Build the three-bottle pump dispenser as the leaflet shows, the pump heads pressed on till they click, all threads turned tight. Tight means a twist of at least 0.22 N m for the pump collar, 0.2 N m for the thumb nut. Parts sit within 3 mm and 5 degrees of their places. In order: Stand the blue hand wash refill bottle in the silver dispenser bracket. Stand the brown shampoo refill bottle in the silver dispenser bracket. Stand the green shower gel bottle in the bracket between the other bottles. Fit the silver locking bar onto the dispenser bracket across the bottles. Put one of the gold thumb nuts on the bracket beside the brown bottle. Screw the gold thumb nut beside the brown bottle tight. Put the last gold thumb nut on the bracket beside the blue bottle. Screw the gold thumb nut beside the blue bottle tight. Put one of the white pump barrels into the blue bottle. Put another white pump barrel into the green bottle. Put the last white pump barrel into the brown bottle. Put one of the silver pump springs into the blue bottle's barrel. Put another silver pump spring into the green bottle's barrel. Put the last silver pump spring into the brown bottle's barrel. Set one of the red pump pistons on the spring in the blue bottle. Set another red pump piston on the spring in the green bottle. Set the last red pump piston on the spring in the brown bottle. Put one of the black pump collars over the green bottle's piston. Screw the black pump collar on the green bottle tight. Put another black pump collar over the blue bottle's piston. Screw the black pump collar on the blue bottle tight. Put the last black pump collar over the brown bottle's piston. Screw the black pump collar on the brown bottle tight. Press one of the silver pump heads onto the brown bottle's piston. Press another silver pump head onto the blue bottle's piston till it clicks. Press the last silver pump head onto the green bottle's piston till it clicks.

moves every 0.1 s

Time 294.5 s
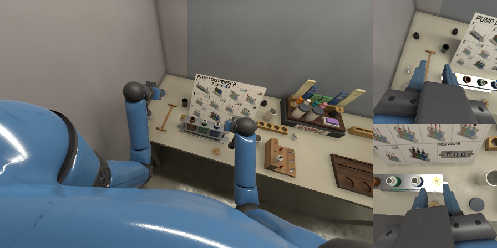C558 R561666347505586551599502486036e555651247 L466635381520571568596500473038e453650285 E518558

R546497474499503499500
R546498474499503499500
R546498474500504500500
R545497474500504500500
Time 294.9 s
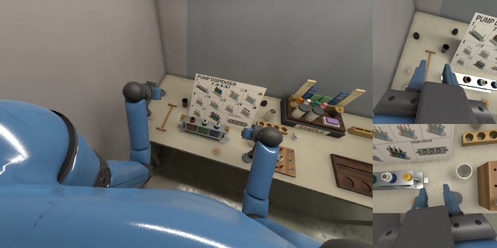C558 R581665336508586550598502481036e558653239 L466635381520571568596500473038e453650285 E518558

R545497474499504499500
R546498474499504499500
R546498474500504499500
R546499474500504499500
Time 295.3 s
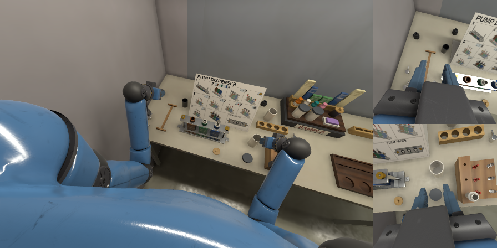C558 R601664324511586549597501476036e559653235 L466635381520571568596500473038e453650285 E518558

R545500475499504500500
R543503476499504500500
R539507478500504499500
R527510485500503499500
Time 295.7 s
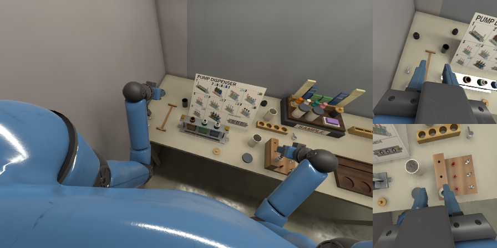C558 R619666314514586549596501471036e561653235 L466635381520571568596500473038e453650285 E518558

R515512491
R506508496
hold
hold
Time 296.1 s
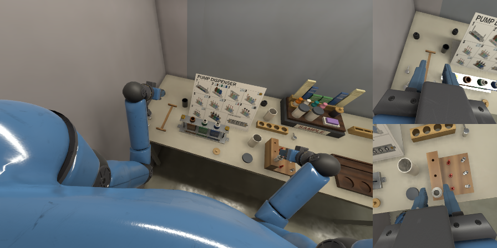C558 R622669312515586548595501470036e561653234 L466635381520571568596500473038e453650285 E518558

R500511500500501500500
R500523499499502500500
R500524499
R500518499500500499478
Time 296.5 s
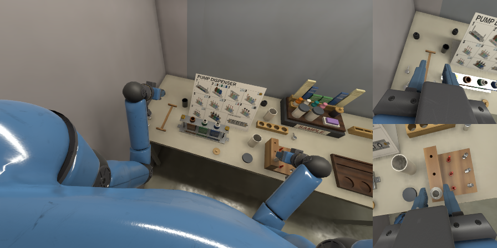C558 R622677312515587547595500469036e559653232 L466635381520571568596500473038e453650285 E518558

R500510500
R500503500500500500500
hold
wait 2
R500501500500500500493
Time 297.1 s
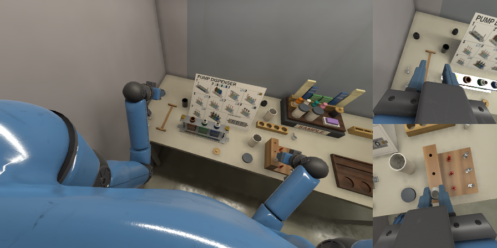C558 R622679312516587547595500469019e558653232 L466635381520571568596500473038e453650285 E518558

R500501500500500500504
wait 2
R500488500
R500475500
R500466500
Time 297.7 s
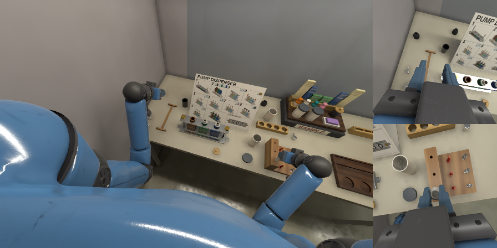C558 R622673312516587547595500469019e559653233 L466635381520571568596500473038e453650285 E518558

R499464500
R495464501
R488466503
R473474507
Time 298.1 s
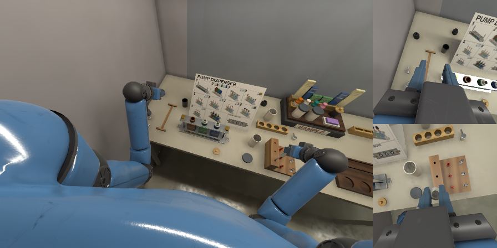C558 R619658313516587547595500469019e564652238 L466635381520571568596500473038e453650285 E518558

R458482510
R451488511
R449491511
R449492512
